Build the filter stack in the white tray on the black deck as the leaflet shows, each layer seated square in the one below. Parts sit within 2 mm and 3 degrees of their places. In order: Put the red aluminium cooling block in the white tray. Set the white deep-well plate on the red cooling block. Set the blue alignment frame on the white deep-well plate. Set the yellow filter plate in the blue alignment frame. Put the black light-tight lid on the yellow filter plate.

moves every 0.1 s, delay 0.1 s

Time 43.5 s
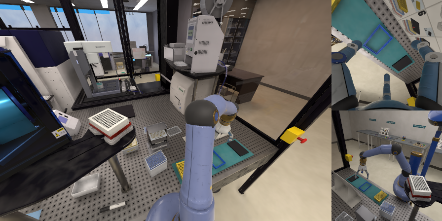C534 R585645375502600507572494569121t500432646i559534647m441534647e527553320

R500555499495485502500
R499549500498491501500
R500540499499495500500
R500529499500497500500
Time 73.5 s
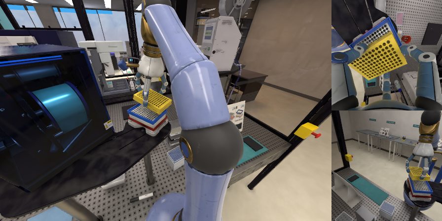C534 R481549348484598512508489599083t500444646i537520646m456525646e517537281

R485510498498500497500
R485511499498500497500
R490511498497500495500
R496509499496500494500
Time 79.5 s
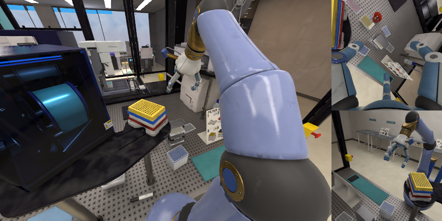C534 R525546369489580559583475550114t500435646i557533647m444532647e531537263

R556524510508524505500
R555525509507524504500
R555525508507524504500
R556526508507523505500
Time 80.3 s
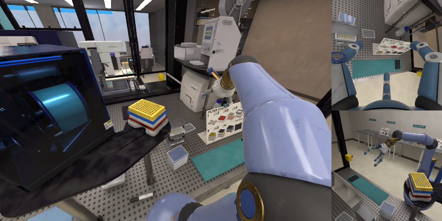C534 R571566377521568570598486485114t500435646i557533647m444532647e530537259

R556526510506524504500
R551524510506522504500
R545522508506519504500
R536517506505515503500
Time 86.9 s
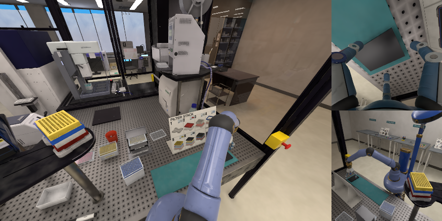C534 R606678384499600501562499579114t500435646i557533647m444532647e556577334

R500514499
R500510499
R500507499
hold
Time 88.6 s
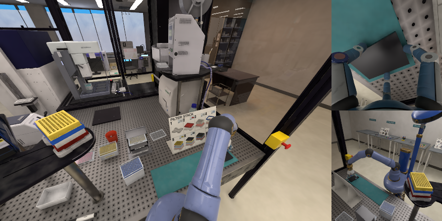C534 R606684384500600501562499579091t500442647i541525647m453529646e556579335

Ri489491498m517485498
Rt500516499m517484498
R500497500t500515499i490491498m516484498
R500491500
R500480500t500514499i492495499m515483498
R500469500i493498499m514483498
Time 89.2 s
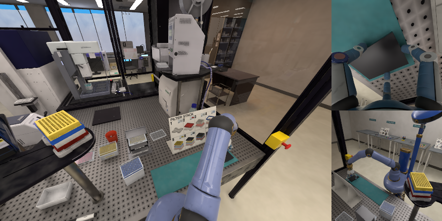C534 R606682384500600501562499579090t500443647i541521646m452529646e555577334

R499460500t500513499m514483498
R495452499500499500500m513483498
R488448496501497500500
R481445492502495500500
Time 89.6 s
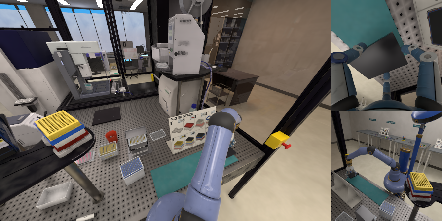C534 R603660383500600503560498580090t500442646i540521646m451527646e551566328

R474444489503493500500t500514500i495497500
R470445488504492500500
R469446488504493500500
R469446487503493500500
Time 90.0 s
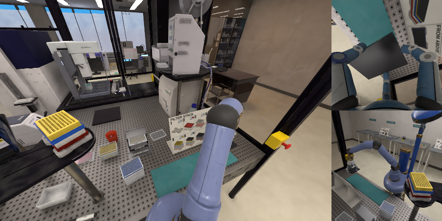C534 R591636378500600509551492585090t500442646i540521646m451527646e541551314

R469446488503492500500
R469447488504492501500
R467447488504492501500i496498499
R465449487503492501500
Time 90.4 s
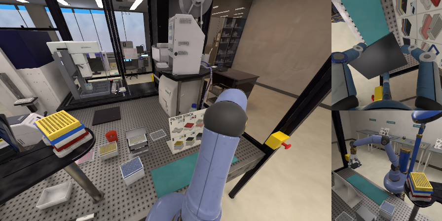C534 R580616374499599515543487589090t500442646i540521647m451527646e532541297

R462450488502492501500
R460453489501493502500
R457455489501493502500
R454458489501493503500t499514500i497498500m515485498
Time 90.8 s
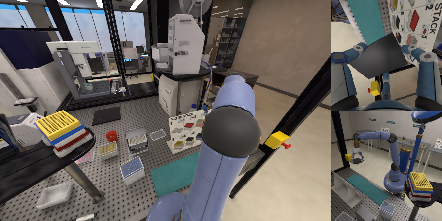C534 R560593368496598519532483593090t500442646i540521646m451527646e527537283

R452461489500493503500
R450462489499493503500
R449463489499494503500
R449463489499494504500
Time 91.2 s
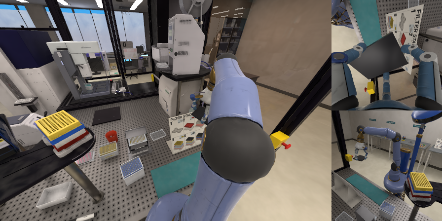C534 R542578363492598519524484596090t500442646i540521646m451527646e524536276

R449462489499493504500
R449463490499493504500
R449464490499493504500
R448464489499493504500
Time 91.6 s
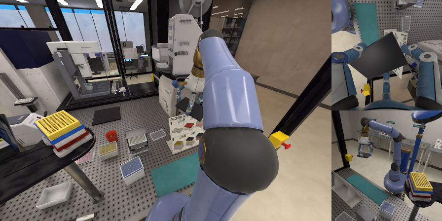C534 R520562359486597517516485598090t500442646i540521646m451527646e523536275

R452466490500494503500
R458470491500495503500
R467476493499495503500
R476483496
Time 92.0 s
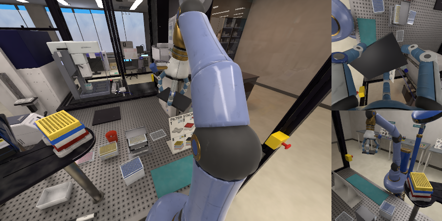C534 R500547354481597516507486599090t500442646i540521646m451527646e521537281

R484490498499498502500
R493496499
hold
hold
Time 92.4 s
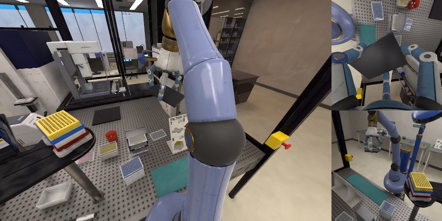C534 R496544353479597515506486599090t500442646i540521646m451527646e520537284

hold
B500501500
B501507500
B501514500
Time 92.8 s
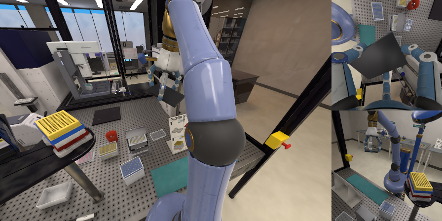C534 R496544353479597514506486599090t500442646i540521646m451527646e519537284

B501522500
B502529501
B503535501
B503540501
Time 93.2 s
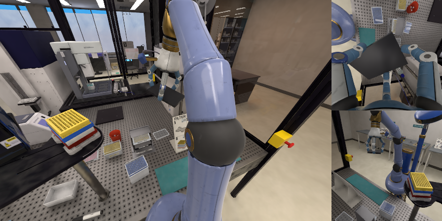C534 R496544353479597514506486599090t500442646i540521646m451527646e518537283

Rt499513500i498498500 B503545501
B503548501
B504552501
B504552501
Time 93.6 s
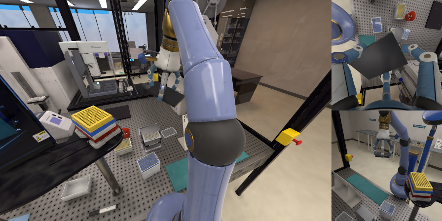C534 R496544353479597514506486599091t500442646i541521647m451527646e517537283

B504553501
B504552501
B504550501
B503546501
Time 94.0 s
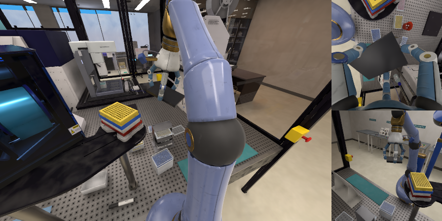C534 R496544353479597515506486599091t500442646i541520647m451527646e517537283

B503541500
B503537500
B502530501
B502523501
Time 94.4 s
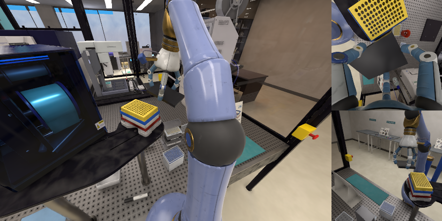C534 R496544353479597514506486599091t500442646i541520647m451527646e520537284

B501516500
B500508500
hold
hold
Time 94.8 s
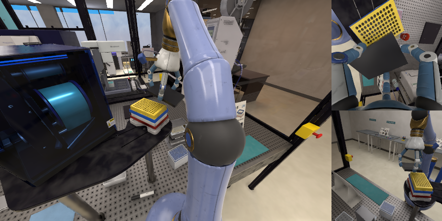C534 R496544353479597515506486599091t500442646i541520647m451527646e520537284

hold
hold
hold
hold
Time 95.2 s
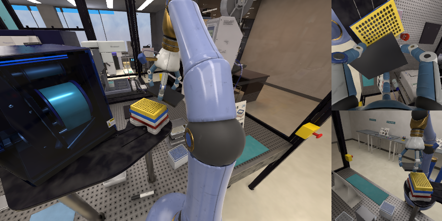C534 R496544353479597514506486599091t500442646i541520647m451527646e520537284

hold
R498500499
R490499497500501501500
R481499496500502503500
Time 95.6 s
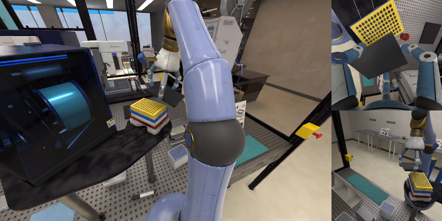C534 R495544353479597515506486599091t500442646i541520647m451527646e519537284

R480499495500502503500
R483499496500501502500
R490499497t499514500i496499499
R494499499500500501500
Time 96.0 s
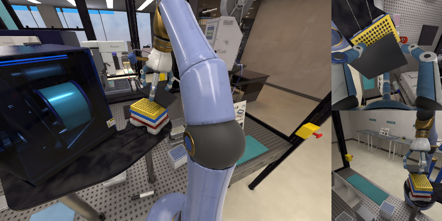C534 R487544351476596515509487599091t500442646i541520647m451527646e519537283

hold
R499500500500500501500
hold
hold
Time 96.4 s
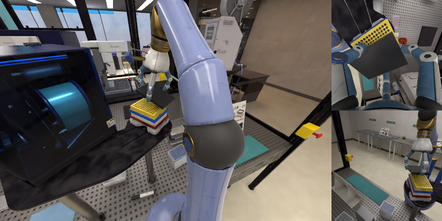C534 R486544351475596515509487599090t500442646i540521646m451527646e519537282

hold
R495503499500500499500
R489506497499500498500
R483509496498500497500
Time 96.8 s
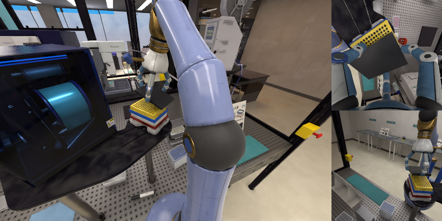C534 R484545350477596515509487599090t500442646i540521646m451527646e518537282

R481511496497500497500
R485512497497500495500
R491511498497500494500
R495508499496501495500
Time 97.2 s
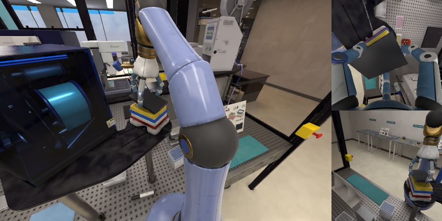C534 R478550349484598511508491599090t500442646i540521646m451527646e516537284

R498506500497500496500
R500503500498500498500
R501501499499500499500
hold
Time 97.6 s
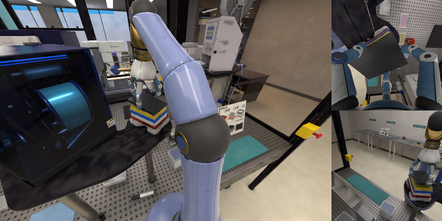C534 R477552349487599507508494599090t500442646i540521646m451527646e515538286

hold
hold
R500501501500500499500
R499504501499500498500
R498505501498500498500
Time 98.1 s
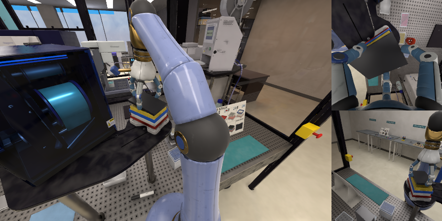C534 R477553349489599507508494599090t500442646i540521646m451527646e515538287

R499505501498500498500
R499504501499500497500
R499504500499500497500
R499505500499500498500
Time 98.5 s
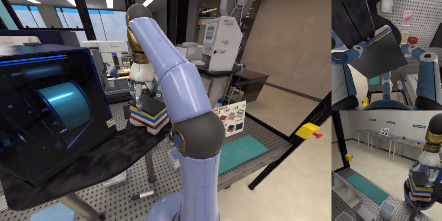C534 R477555349493600504508496600090t500442646i540521646m451527646e514538288

R500505500498500498500
R500505500
R500505500499500499500
R500503500
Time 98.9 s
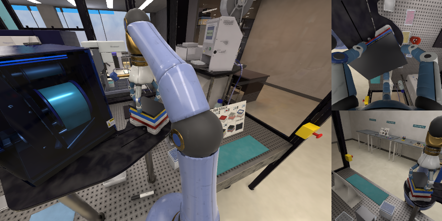C534 R477557349495600502508498600090t500442646i540521646m451527646e513538288

Rt499513500i498498500
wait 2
R500500501
R500499501
hold
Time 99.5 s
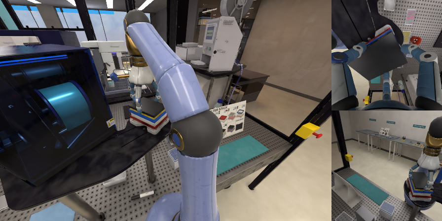C534 R477557350495600502508498600090t500442646i540520646m451527646e513539289

Rt499510500i498499500m512489499
Rt500503500i499500500m504496500
Rt500499500i501500500m499500500
Rt500499500i501501500
Rt500498500i502501500m498500500
Rt500498500i503502500m498501500
Rt500495500i507504500m495502500
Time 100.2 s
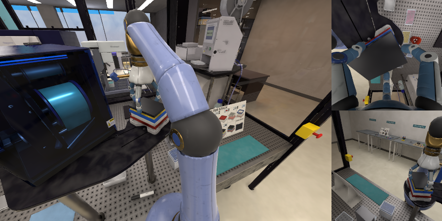C534 R477557350495600502508498600095t500439646i542522646m449529646e513539289

Rt500491500i515510500m491505500
Ri515511500
Rt500497500m496503500
Rt500501500m500501500
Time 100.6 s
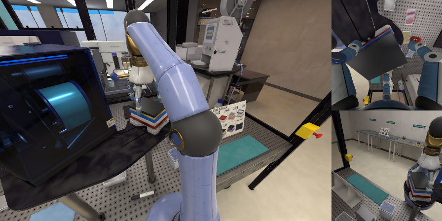C534 R477557350495600502508498600119t500431646i558533646m441533646e513539289

hold
Rt500501500
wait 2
R500497500501500501500
R501494500502500503500
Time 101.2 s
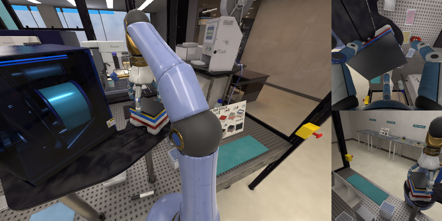C534 R477557350495600503508498600119t500432646i559533646m441534646e513538289

R501490500504500506500
R501486500505500508500
R502482499507500510500
R505479500508501511500
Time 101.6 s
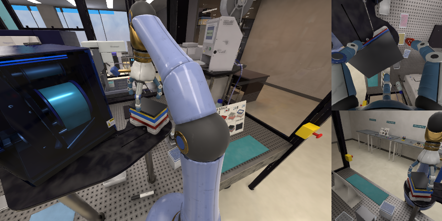C534 R477551350484598510509491599119t500432646i559533646m442534646e516537284

R515474501508502511500
R525473506508504511500
R538481517508512510500
R548491526507519508500
